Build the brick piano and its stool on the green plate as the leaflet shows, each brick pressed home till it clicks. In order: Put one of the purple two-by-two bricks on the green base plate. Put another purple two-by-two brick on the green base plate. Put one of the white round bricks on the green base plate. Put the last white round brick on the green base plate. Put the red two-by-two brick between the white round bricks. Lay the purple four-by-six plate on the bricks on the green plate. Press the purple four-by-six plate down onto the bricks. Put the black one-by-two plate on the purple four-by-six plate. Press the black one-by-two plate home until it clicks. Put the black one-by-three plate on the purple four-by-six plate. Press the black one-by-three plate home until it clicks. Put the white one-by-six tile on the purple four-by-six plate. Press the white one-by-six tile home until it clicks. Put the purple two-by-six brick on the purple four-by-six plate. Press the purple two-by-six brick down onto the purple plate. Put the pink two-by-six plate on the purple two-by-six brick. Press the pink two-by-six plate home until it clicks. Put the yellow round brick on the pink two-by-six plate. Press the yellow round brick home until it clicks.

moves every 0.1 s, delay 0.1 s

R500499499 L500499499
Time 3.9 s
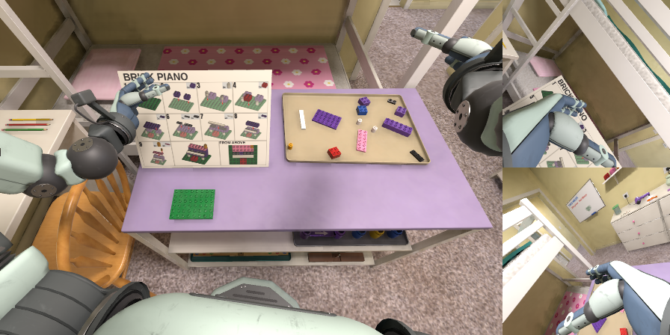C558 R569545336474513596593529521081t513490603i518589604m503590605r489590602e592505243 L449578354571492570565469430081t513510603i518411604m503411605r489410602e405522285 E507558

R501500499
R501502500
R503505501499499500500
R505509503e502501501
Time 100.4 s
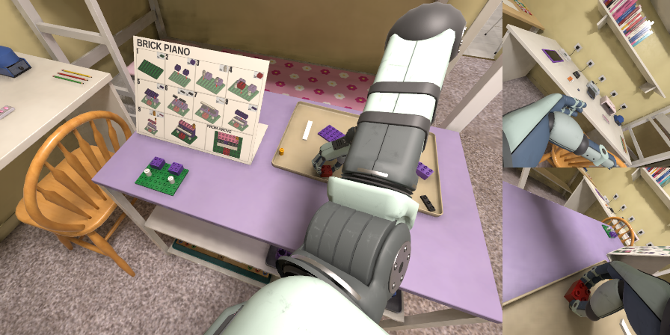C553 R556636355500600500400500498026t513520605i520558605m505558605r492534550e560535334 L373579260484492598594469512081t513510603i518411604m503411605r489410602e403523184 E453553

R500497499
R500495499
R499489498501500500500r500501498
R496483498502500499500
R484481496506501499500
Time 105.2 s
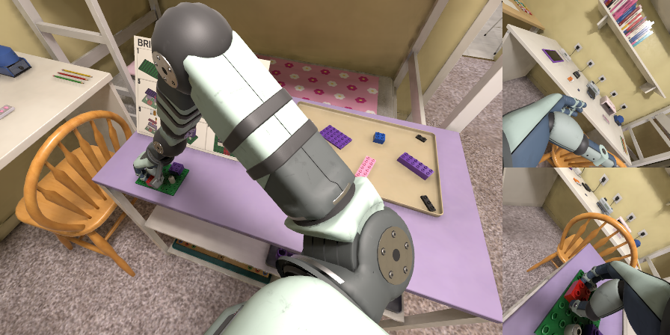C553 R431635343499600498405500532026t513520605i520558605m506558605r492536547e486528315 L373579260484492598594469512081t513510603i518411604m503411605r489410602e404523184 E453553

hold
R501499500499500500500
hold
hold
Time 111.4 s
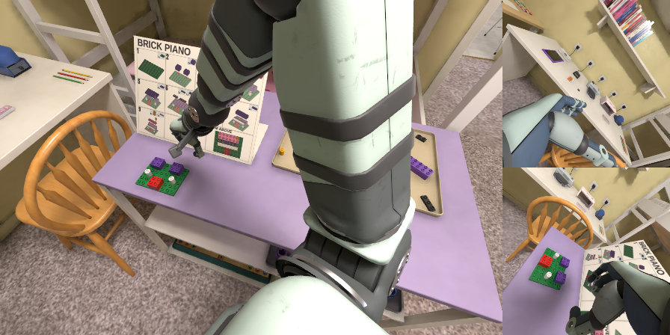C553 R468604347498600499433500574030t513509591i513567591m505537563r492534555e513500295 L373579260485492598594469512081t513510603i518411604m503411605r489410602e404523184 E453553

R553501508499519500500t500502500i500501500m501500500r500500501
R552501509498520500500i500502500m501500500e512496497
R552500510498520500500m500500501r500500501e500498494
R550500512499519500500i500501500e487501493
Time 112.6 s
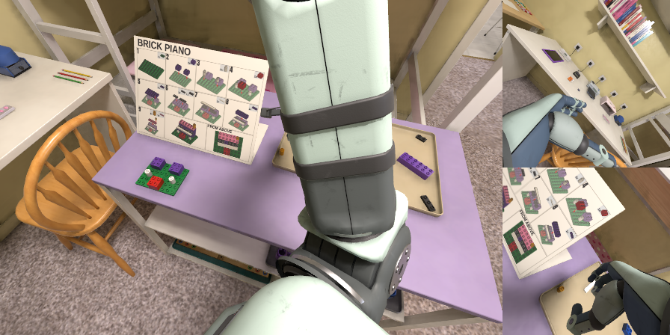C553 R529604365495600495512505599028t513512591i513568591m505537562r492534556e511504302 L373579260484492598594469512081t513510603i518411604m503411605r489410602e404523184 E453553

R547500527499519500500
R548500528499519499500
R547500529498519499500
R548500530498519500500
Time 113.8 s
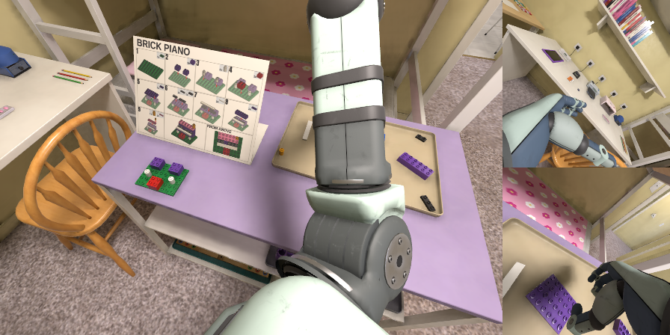C553 R574625394493599493574510567028t513512591i513568591m505537562r492534556e530529336 L373579260484492598594469512081t513510603i518411604m503411605r489410602e403523183 E453553

R501522499
R500513499
R500507499500500500500
R500502499
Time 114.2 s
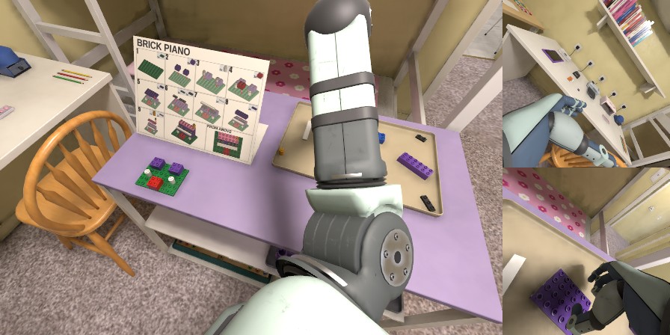C553 R574634394492600494576510565028t513512591i513568591m505537562r492534556e531533339 L373579260484492598594469512081t513510603i518411604m503411605r489410602e403523184 E453553

hold
hold
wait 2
R499499499
R499499498
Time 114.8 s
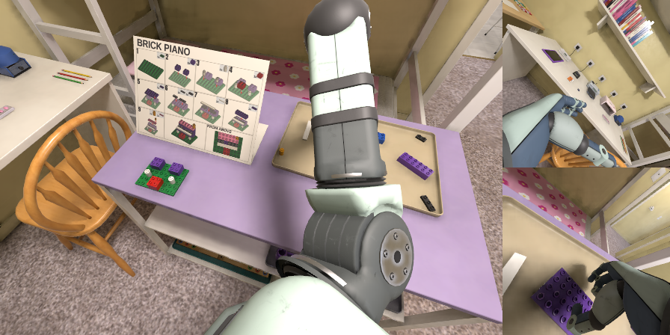C553 R574634394492600494576510565028t513512591i513568591m505537562r492534556e531533339 L373579260484492598594469512081t513510603i518411604m503411605r489410602e403523184 E453553

hold
hold
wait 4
R500506500495500506500
R500513501491499511500
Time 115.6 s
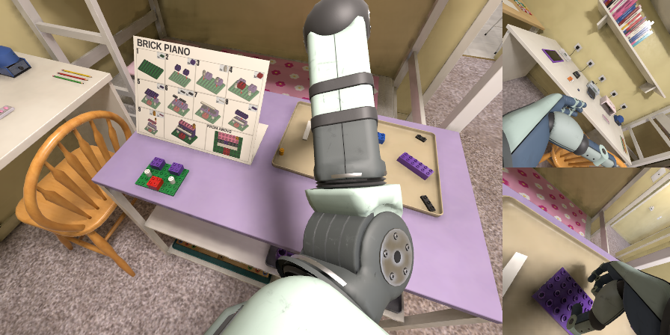C553 R574635394492599493575511565028t513512591i513568591m505537562r492534556e532534340 L373579260484492598594469512081t513510603i518411604m503411605r489410602e403523184 E453553

R501515500493499508500
R501511500
R500507499
R500504499500500500500
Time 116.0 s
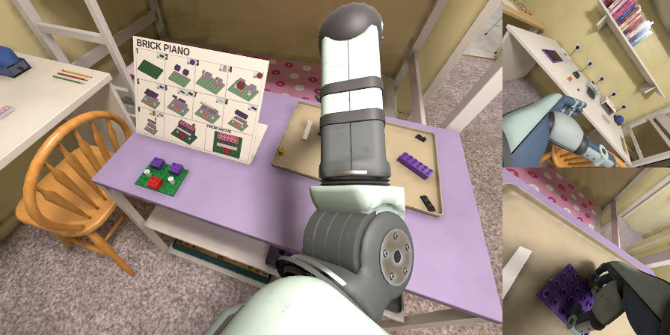C553 R573640394482597485573523564028t513512591i513568591m505537562r492534556e537537341 L373579260484492598594469512081t513510603i518411604m503411605r489410602e403523183 E453553

hold
hold
hold
Ri499500501
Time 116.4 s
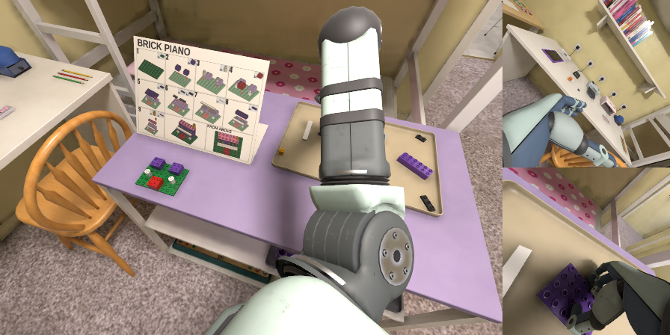C553 R574641394483597485573523564028t513512591i513567590m505537562r492534556e537538342 L373579260484492598594469512081t513510603i518411604m503411605r489410602e403523184 E453553

R499501498501500500500
R498499497505500495500i499501502
R497497496508500490500
R498498497507500492500
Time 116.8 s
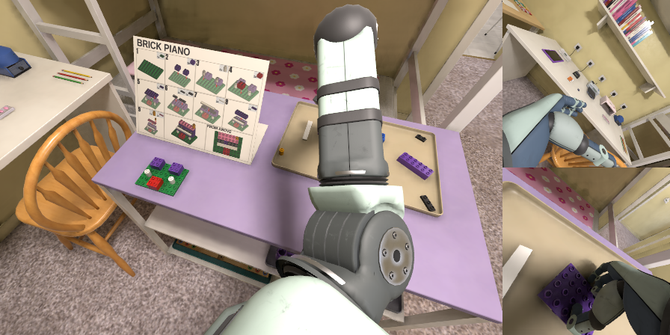C553 R573640394490599491575514565028t513512591i513568592m505537562r492534556e533537341 L373579260484492598594469512081t513510603i518411604m503411605r489410602e403523184 E453553

R500500498
Ri500499499
hold
hold
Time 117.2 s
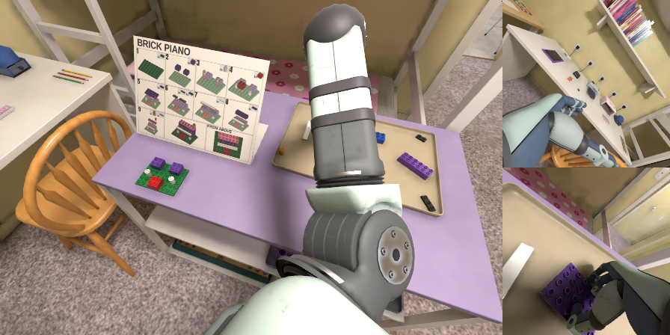C553 R573641394492600494575510565028t513512591i513567592m505537562r492534556e531537341 L373579260484492598594469512081t513510603i518411604m503411605r489410602e403523184 E453553

hold
Rt500502500i500498500
Rt501505500i501495500
R500499499
Ri501495500
Rt500500499i500499499r500500499
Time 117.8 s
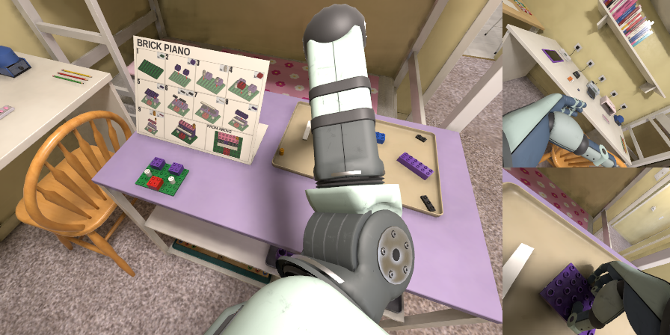C553 R573641394492599494575510565024t513514591i514564592m505537562r492534556e531537341 L373579260484492598594469512081t513510603i518411604m503411605r489410602e403523184 E453553

Rt500503499i500496499m500500498r500500498
Rt500504498i500496498m501500497r500500497
Rt500505499i500495499
Ri501495499m500500497r500500498
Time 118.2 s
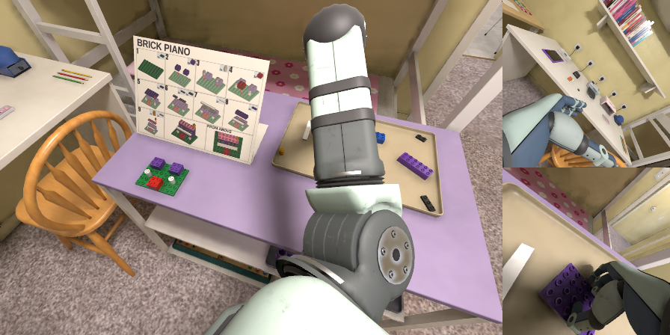C553 R573641394492599494575510565024t513514591i513563591m505537560r492534554e531537341 L373579260484492598594469512081t513510603i518411604m503411605r489410602e403523184 E453553

Rt500504499m500500497r500500498
Rt500502499i500497499r500500498
Rm500500498r500500498e503499500
Rr500501499e514495498
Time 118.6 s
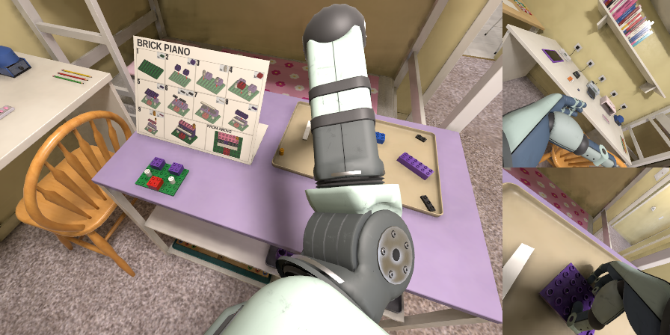C553 R573641394492600494575510565024t513514591i513563591m505537557r492534551e532537341 L373579260484492598594469512081t513510603i518411604m503411605r489410602e403523184 E453553

Ri500497500e526493496
R500500499e532494494
Re534496493
R499500499e535500493
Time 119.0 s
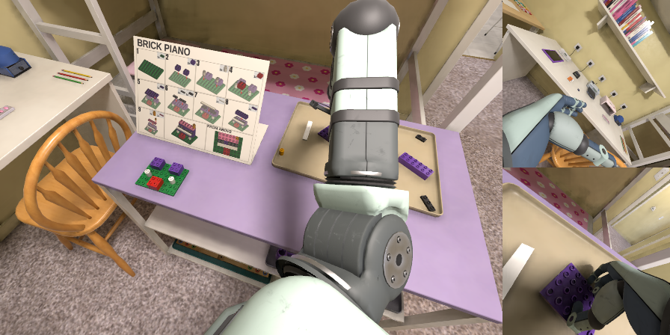C553 R574641394492600494575510565023t513514591i513564591m505537556r492535551e541535340 L373579260484492598594469512081t513510603i518411604m503411605r489410602e403523184 E453553

Re535503493
Rt500503499i501495499e533507494
R499498499t500504499m500500499r500500499e524505495
R500495499r500501498e510501497
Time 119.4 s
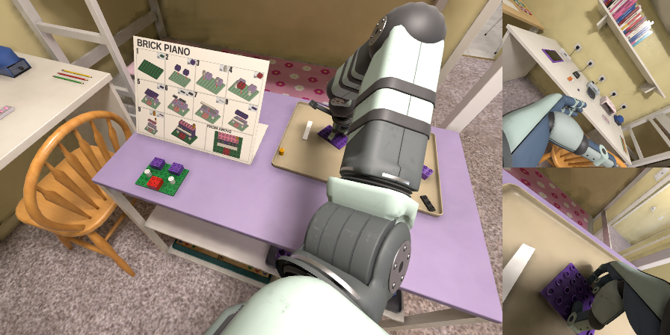C553 R573640394492600494575510565023t513514591i514564592m505537556r492535550e557536336 L373579260485492598594469512081t513510603i518411604m503411605r489410602e403523184 E453553

R499488502t500503499e500495497
R497481506500499500500t500502499i500497499
R494469512m500500501r500499501
R492459516500499500500
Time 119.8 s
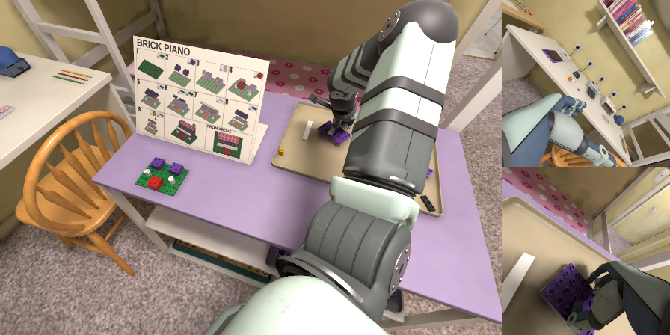C553 R572635396492600494575510566023t514514591i514563592m505537555r492536549e557534335 L373579260484492598594469512081t513510603i518411604m503411605r489410602e403523184 E453553

R489451517500498500500
R486449517501497501500
R484447516502497500500
R483447514502497500500
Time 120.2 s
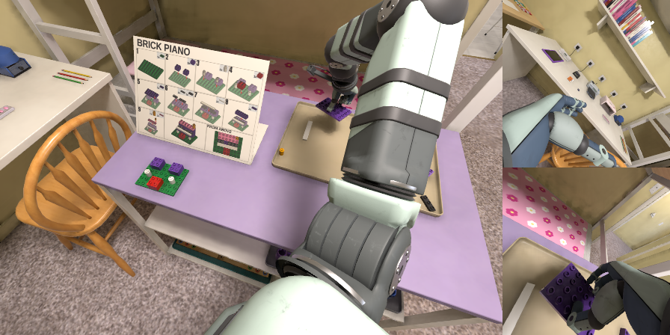C553 R567615404492600495572510568023t514515591i513564592m505537556r492535550e552525331 L373579260484492598594469512081t513510603i518411604m503411605r489410602e403523184 E453553

R480446513502497500500
R477447512503497499500
R475450509503497499500
R471451508503496499500
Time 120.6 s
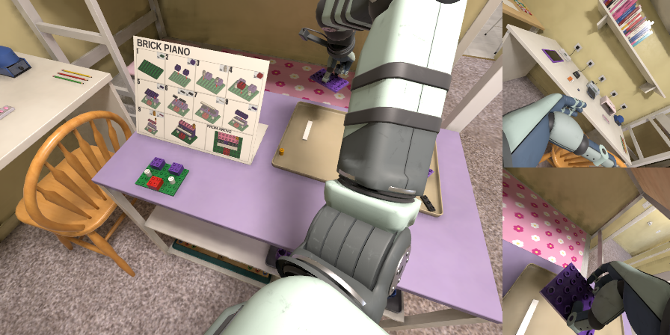C553 R557591410494600498569506572023t514515590i513564592m505537556r492535550e543516326 L373579260484492598594469512081t513510603i518411604m503411605r489410602e403523184 E453553

R468454507504495500500
R465456507505495500500
R461459505505496500500
R457463504505496500500
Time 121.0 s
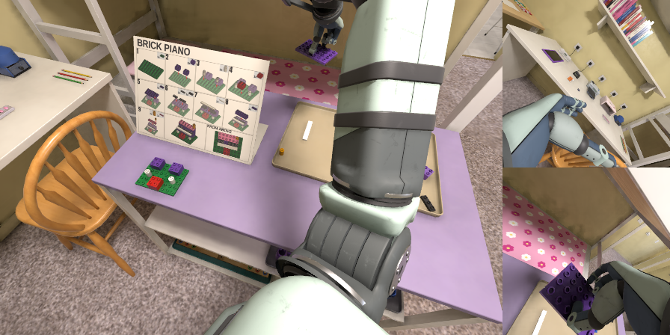C553 R542572413494600504564501577023t514515590i513564592m505537556r492535550e534511321 L373579260484492598594469512081t513510603i518411604m503411605r489410602e403523184 E453553

R454467503506495500500
R451470501506494500500
R450473499505495501500
R449476497505495502500
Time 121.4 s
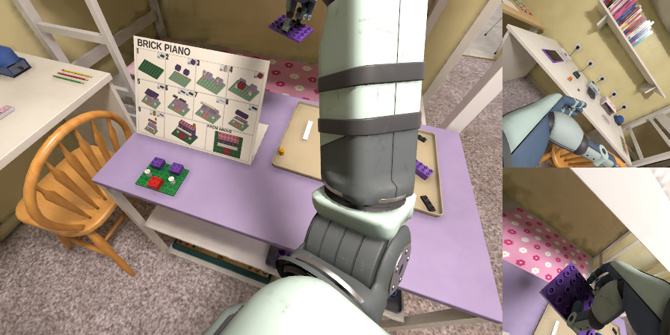C553 R521560414493599511558495581023t514515590i513564592m505537556r492535550e524509318 L373579260484492598594469512081t513510603i518411604m503411605r489410602e403523184 E453553

R449479495505495502500
R448481492505494502500
R447484489505494502500
R447486487505495503500
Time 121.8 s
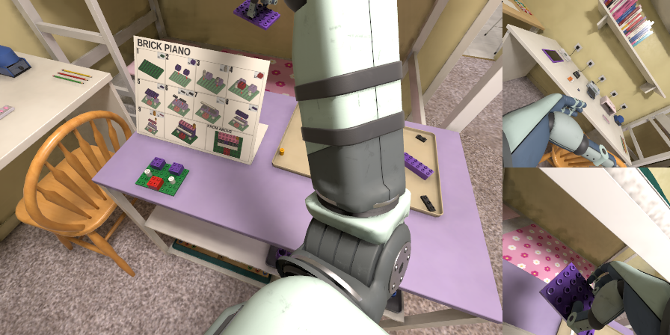C553 R499552412489598518551490585023t514515590i513564592m505537556r492535550e515508314 L373579260484492598594469512081t513510603i518411604m503411605r489410602e404523184 E453553

R448488485504495503500
R448489482503495503500
R449491480503495503500
R449493477502495504500
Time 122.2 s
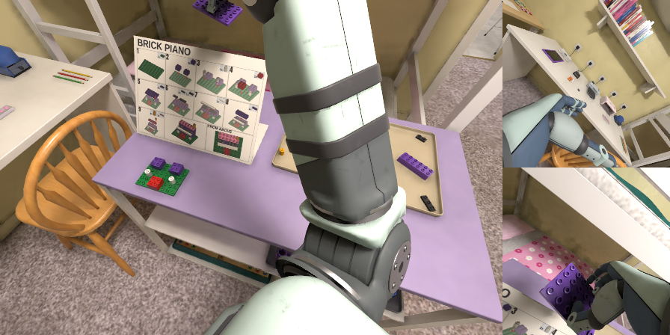C553 R476548405484596522546488588023t514515590i513564592m505537556r492535550e507508309 L373579260484492598594469512081t513510603i518411604m503411605r489410602e404523184 E453553

R451495474502495504500t499501500m500500501r500500501
R452497472501495504500
R454498469501495504500
R455499467500495504500
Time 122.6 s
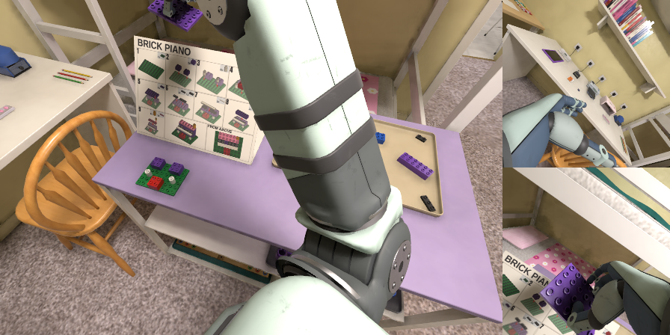C553 R455547393477595522540489591023t513514591i513563591m505537557r492535551e500509303 L373579260484492598594469512081t513510603i518411604m503411605r489410602e404523184 E453553

R457500464500496504500
R460502463499496504500
R463503460498496503500
R465505459497496503500
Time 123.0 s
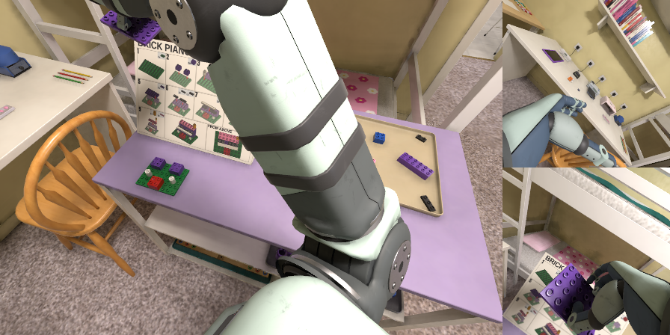C553 R439548380472594520536491593023t513514591i513563591m505537557r492535551e496509297 L373579260484492598594469512081t513510603i518411604m503411605r489410602e404523184 E453553

R471515462496497501500
R480529470494498498500
R491544482493498495500
R500552492492499493500
